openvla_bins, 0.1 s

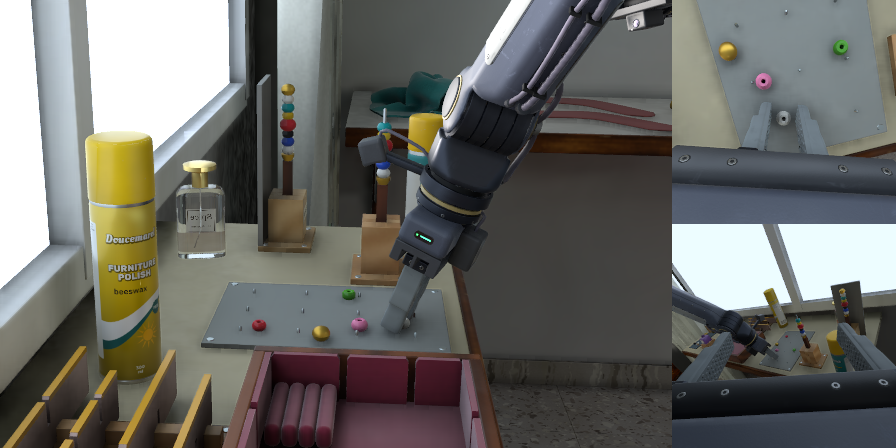R 315 -279 1149, -85 20 -48, -49 2 87, 110. L 64 88 920, -34 85 40, 37 -27 89, 26. Camera 374, 2 -96 -29

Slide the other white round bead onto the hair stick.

128 128 128 128 128 128 255 128 128 128 128 128 128 0
